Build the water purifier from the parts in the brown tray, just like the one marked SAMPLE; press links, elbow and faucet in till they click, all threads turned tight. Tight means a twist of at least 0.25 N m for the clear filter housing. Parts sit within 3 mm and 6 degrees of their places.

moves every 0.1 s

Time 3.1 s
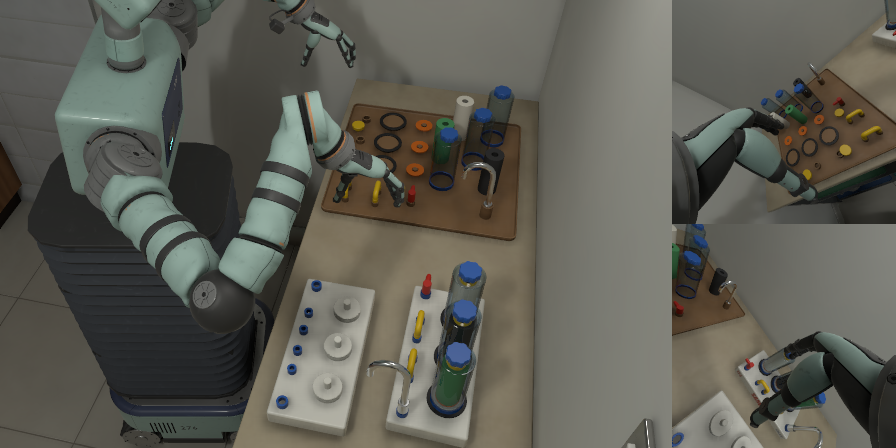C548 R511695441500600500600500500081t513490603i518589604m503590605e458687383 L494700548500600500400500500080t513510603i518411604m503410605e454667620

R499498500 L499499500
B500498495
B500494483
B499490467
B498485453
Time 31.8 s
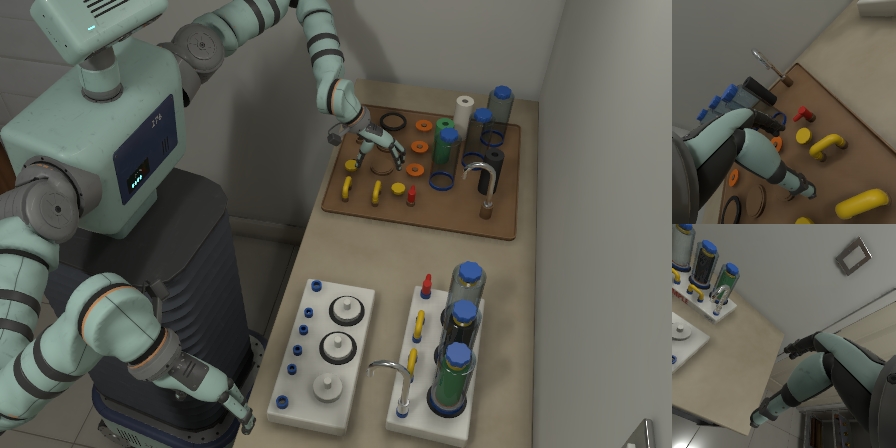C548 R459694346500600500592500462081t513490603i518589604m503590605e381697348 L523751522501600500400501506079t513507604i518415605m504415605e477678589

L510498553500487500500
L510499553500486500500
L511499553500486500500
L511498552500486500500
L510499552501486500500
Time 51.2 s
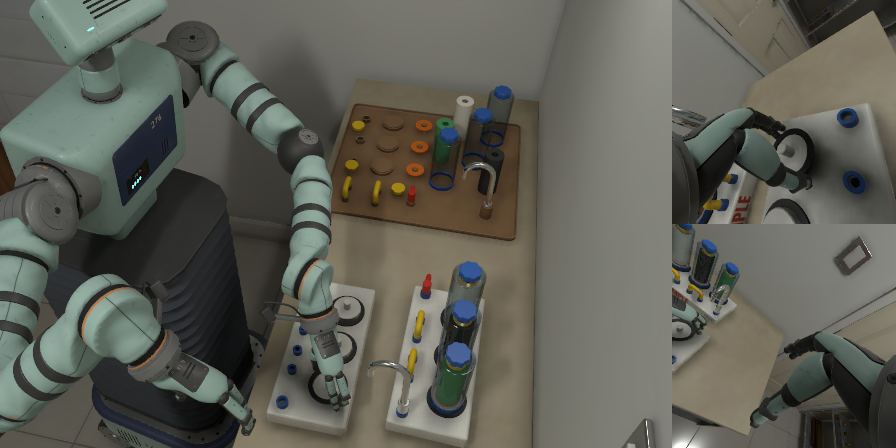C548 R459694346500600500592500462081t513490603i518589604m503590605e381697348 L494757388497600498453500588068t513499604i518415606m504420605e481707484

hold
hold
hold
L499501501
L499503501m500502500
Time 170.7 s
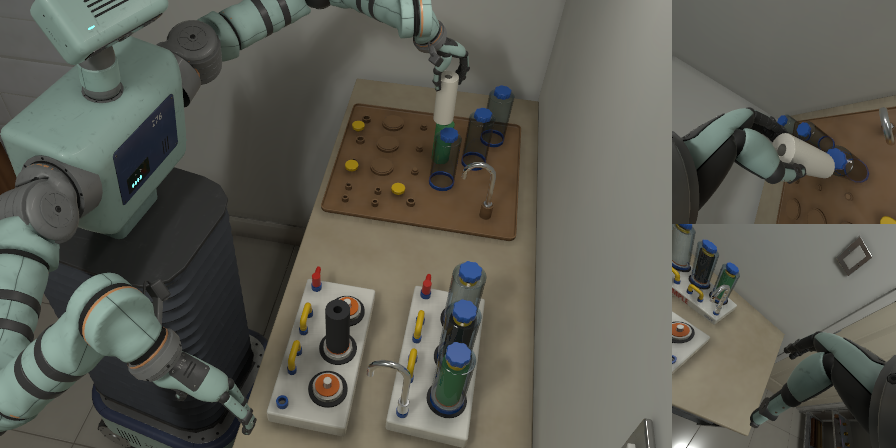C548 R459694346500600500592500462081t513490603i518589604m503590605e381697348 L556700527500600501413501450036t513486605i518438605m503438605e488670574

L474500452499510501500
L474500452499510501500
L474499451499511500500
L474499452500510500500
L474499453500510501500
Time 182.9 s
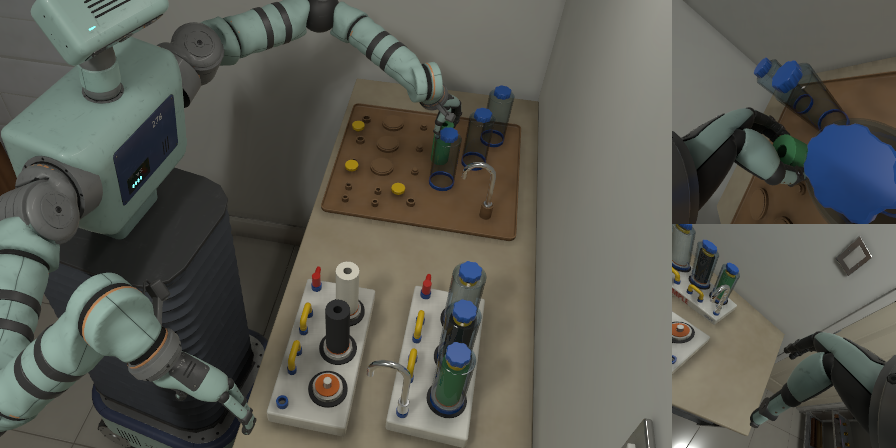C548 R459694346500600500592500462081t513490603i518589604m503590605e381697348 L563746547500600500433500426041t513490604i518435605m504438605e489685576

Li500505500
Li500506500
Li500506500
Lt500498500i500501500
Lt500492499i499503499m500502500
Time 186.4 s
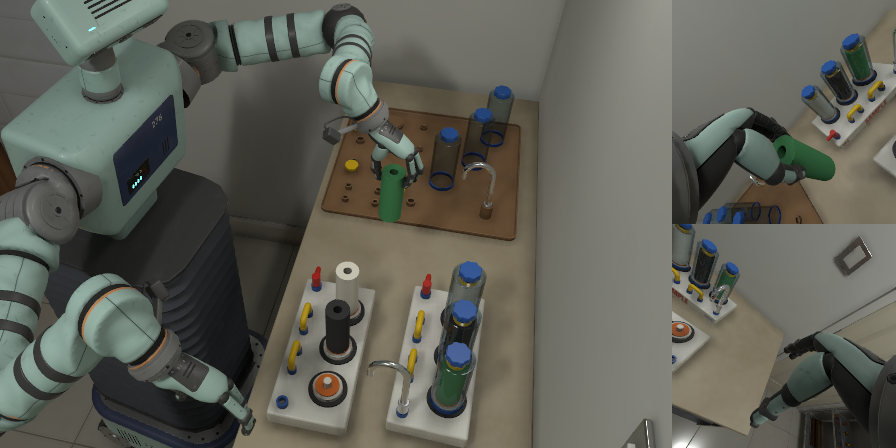C548 R459694346500600500592500462081t513490603i518589604m503590605e381697348 L525701458500600501405500533035t513488604i518441606m503439605e502674537

L479498454499518500500
L478498454499518500500
L478498454499518500500
L479498454499518500500
L479498454499518500500
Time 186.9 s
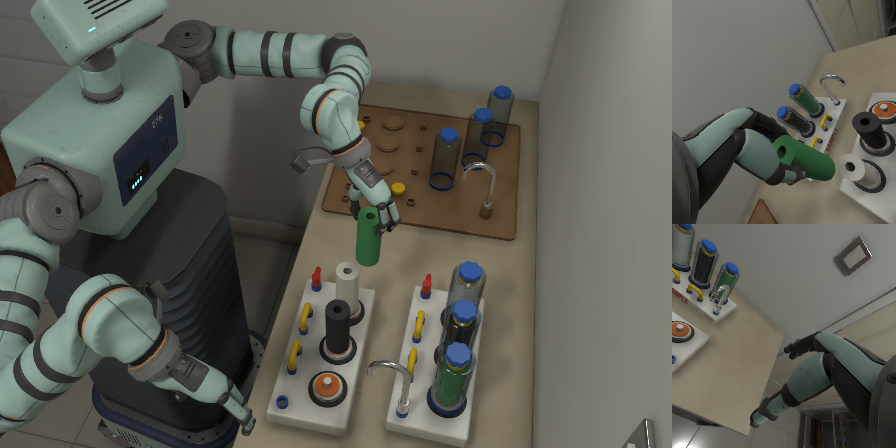C548 R459694346500600500592500462081t513490603i518589604m503590605e381697348 L512701429500600501424499565035t513488604i518441606m503439605e501678516

L479499454499518500500
L480498453499518500500
L480498454499518500500
L479499454499518500500
L479499454499518500500
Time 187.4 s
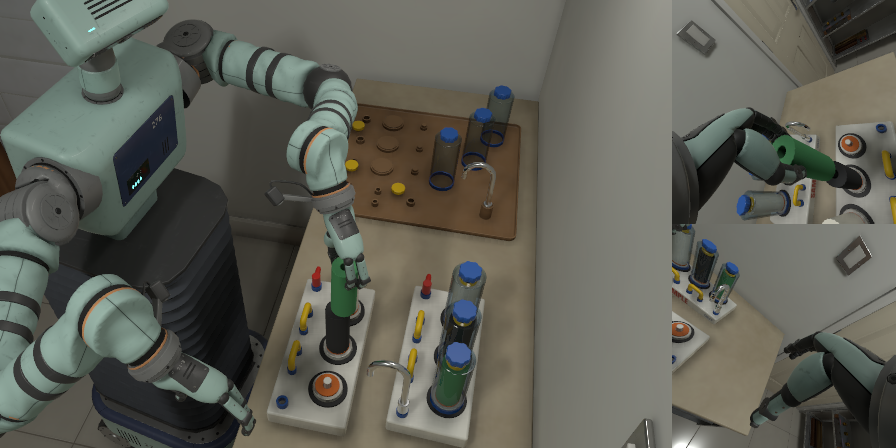C548 R459695346500600500592500462081t513490603i518589604m503590605e381697348 L502701405500600502448499586035t513488604i518441606m503439605e493679493

L480503457499517500500
L486518469498512500500
L492535482498507499500
L497545494499503499500
L500546501
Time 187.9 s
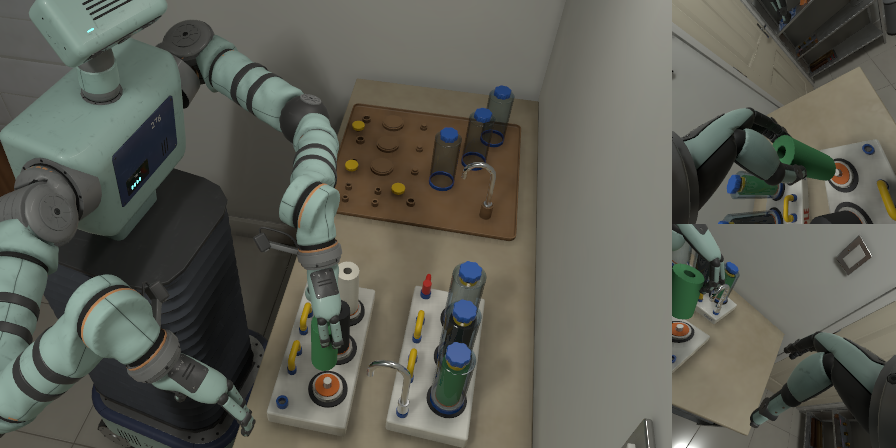C548 R459695346500600500592500462081t513490603i518589604m503590605e381697348 L494715387500600501470499595035t513488604i518441606m503439605e484687481

L500537503
L499526502
L499512501
L499502501
hold
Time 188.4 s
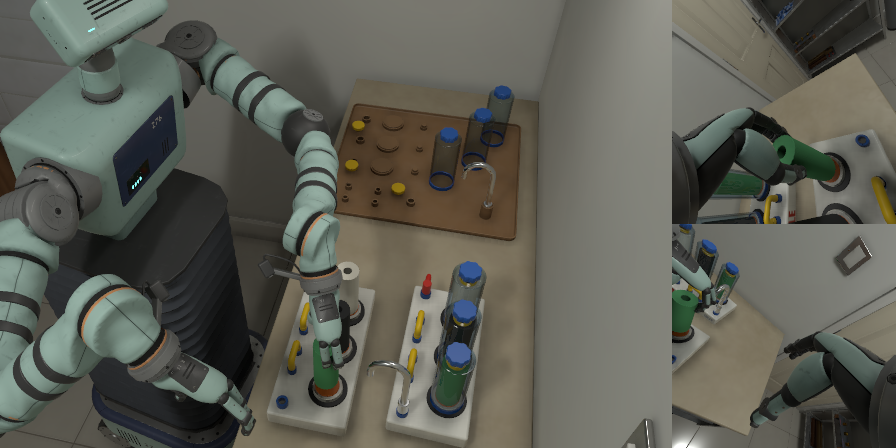C548 R459694346500600500592500462081t513490603i518589604m503590605e381697348 L494728387501600501470500595035t513488604i518441606m503439605e484694482

hold
hold
hold
L499497503
L499497504
hold
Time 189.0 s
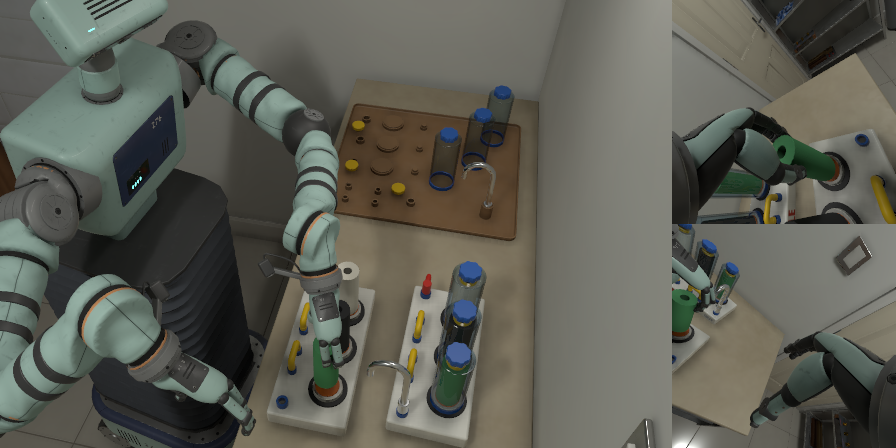C548 R459694346500600500592500462081t513490603i518589604m503590605e381697348 L494728387500600500469500595035t513488604i518441606m503439605e484695483

hold
hold
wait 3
L500499501
L500499500499500499500
L500500500
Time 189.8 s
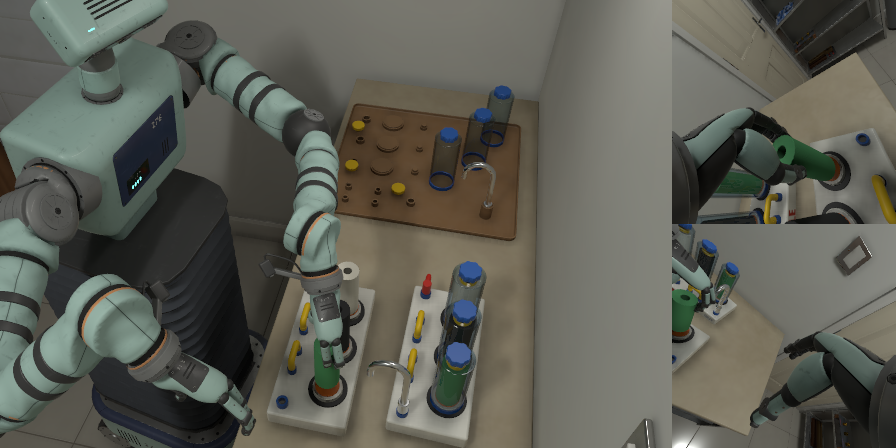C548 R459694346500600500592500462081t513490603i518589604m503590605e381697348 L494728387501600500469500595035t513488604i518441606m503439605e484695483

L499501501
L499503502
L499505502
L499507502
L499508502
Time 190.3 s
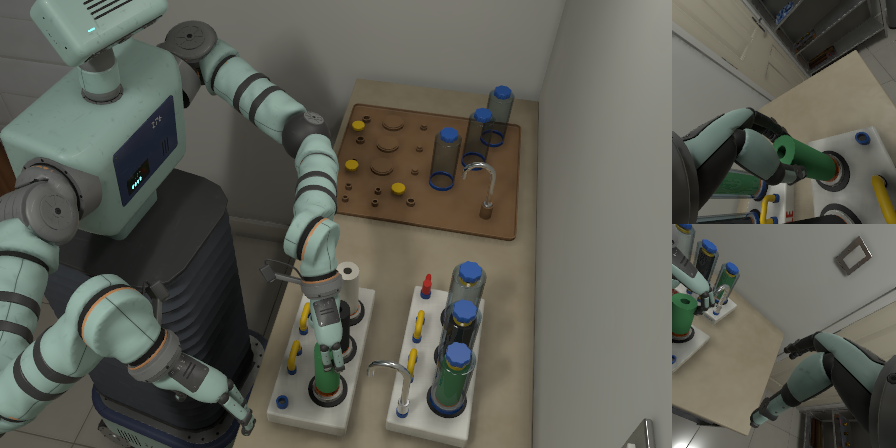C548 R459694346500600500592500462081t513490603i518589604m503590605e381697348 L494732387501600500469501595035t513488604i518441606m503439605e484697483

L499505502
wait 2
Lt501488499i499508498m500504499
Lt500496500i500503500m500501500
Lt500501500i500499500m500499500
Lt500501500i500499500m500498500
Lt500501500i500498500m500498500
Lt500502500i500498500m500497500
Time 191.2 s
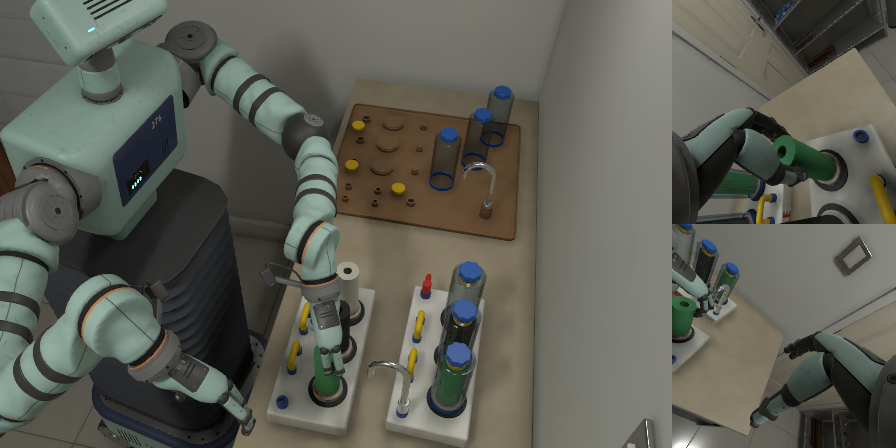C548 R459694346500600500592500462081t513490603i518589604m503590605e381697348 L494733387501600500469501595040t513490605i518438606m503437605e484698483

Lt500505500i500493500m500493500
Lt500506500i500490500m500492500
Lt500503500
Lt500499500
hold
hold
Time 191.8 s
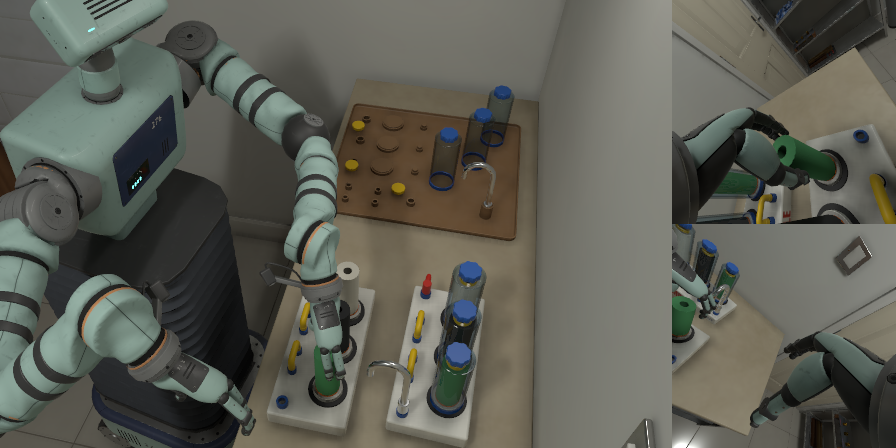C548 R459694346500600500592500462081t513490603i518589604m503590605e381697348 L494733387501600500469501595052t513494605i518428606m503429605e484698483

L499496501
L499488501
L500478503t500497500i500501500m500503500
L502467508500501500500i500503500
L505461515t500497500m500502500
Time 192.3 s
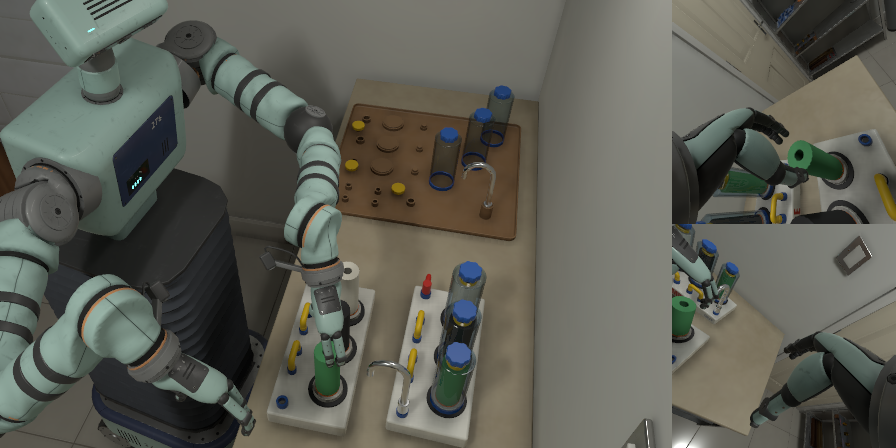C548 R459695346500600500592500462081t513490603i518589604m503590605e381697348 L495722389501600500470501595048t513491605i518430606m503431605e485693484

L513469528500502500500i500500499
L520480540500503500500t500492500i500503500m500503500
L523490546500504500500t500498500i500501500m500501500
L523495548500504501500t500501500m500499500
L523498547501504501500
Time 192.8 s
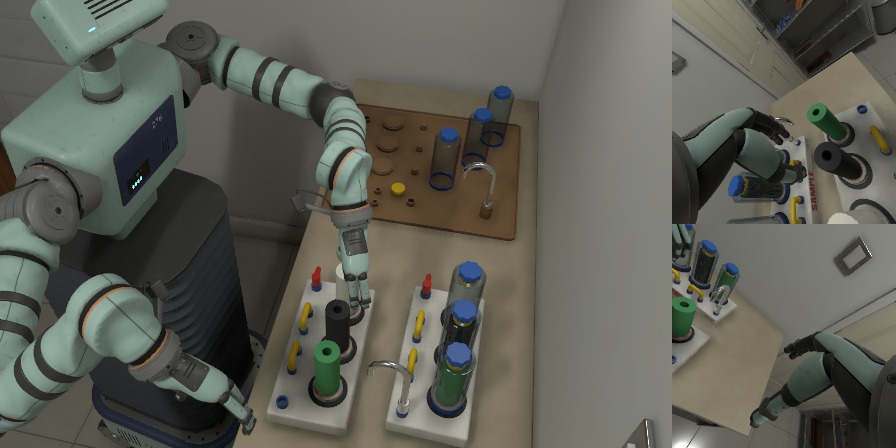C548 R459694346500600500592500462081t513490603i518589604m503590605e381697348 L507715411501600499476501597044t513488605i518432606m503432605e496693502

L523499547501504500500m500499500
L522500548501504500500
L521500548501504501500
L519499549500503501500
L518499550500503501500
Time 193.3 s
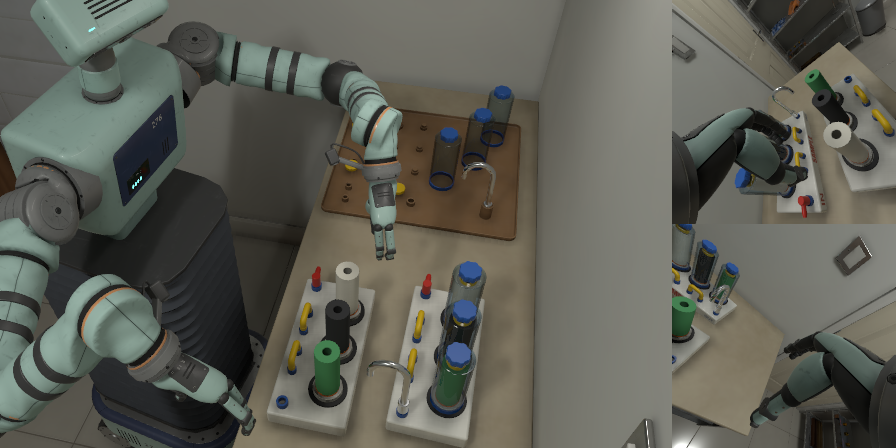C548 R459694346500600500592500462081t513490603i518589604m503590605e381697348 L518715436501600499483501598045t513490605i518432606m503431605e502697525

L517500550501504501500
L516500550501504500500
L515499550501504500500
L513499551501504501500
L512500552500504501500
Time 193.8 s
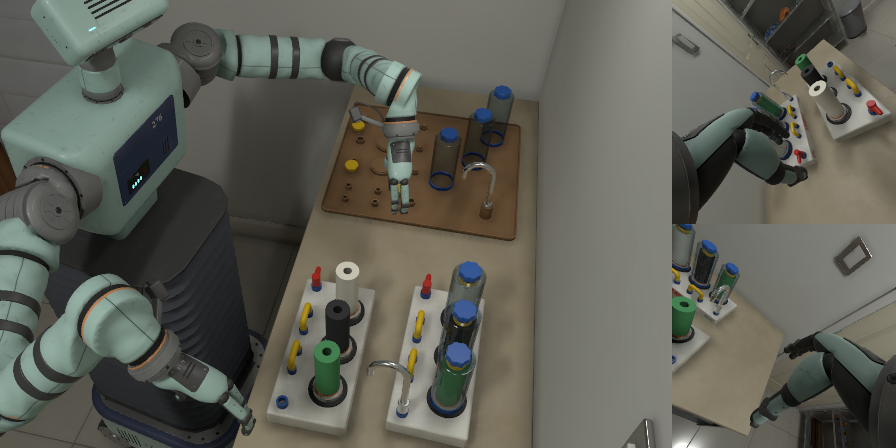C548 R459694346500600500592500462081t513490603i518589604m503590605e381697348 L526715463501600500490501600045t513490605i518432606m503431605e500698547

L510500552500504501500e489504535
L509499552501504500500
L507500552501503500500
L506503552500503501500
L506507551500504501500
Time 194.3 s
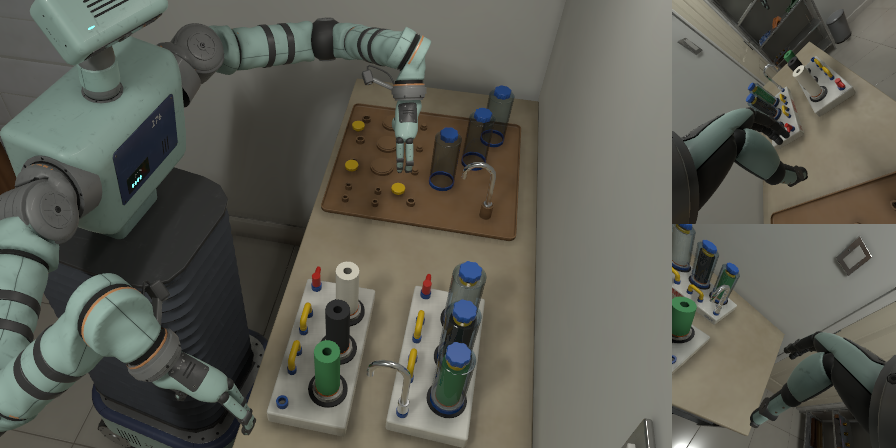C548 R459694346500600500592500462081t513490603i518589604m503590605e381697348 L531716491500600499497501600045t513490605i518432606m503431605e493698567

L505516548501504500500
L504526543501503500500
L504535535501502501500
L503541528501502501500
L502544523e487525506
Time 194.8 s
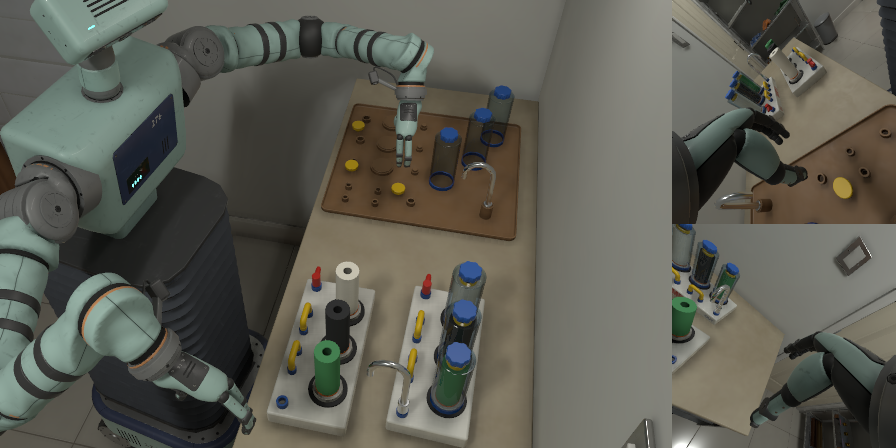C548 R459694346500600500592500462081t513490603i518589604m503590605e381697348 L534734511500600500502500600045t513490605i518432606m503431605e483704579

L501545519500501500500
L501545517
L501543515501501499500
L500534510
L499524505
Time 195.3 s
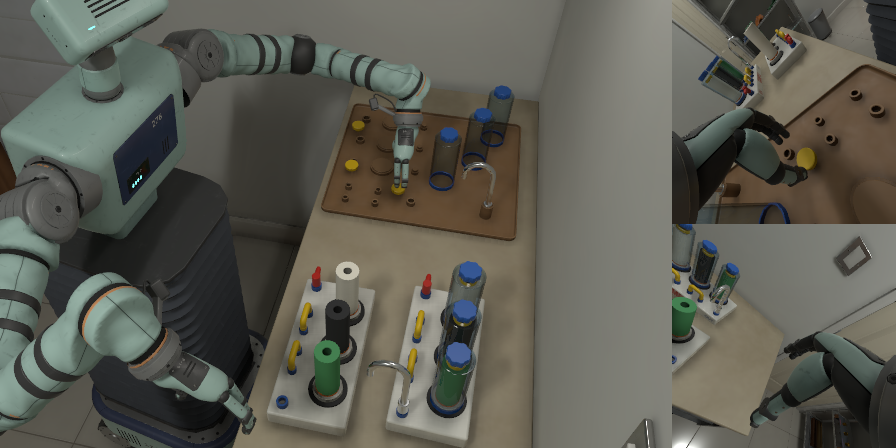C548 R459694346500600500592500462081t513490603i518589604m503590605e381697348 L534757518500600500504500600045t513490605i518432606m503431605e477716580

L499512501500500500500
hold
hold
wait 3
L499499500
L499499499
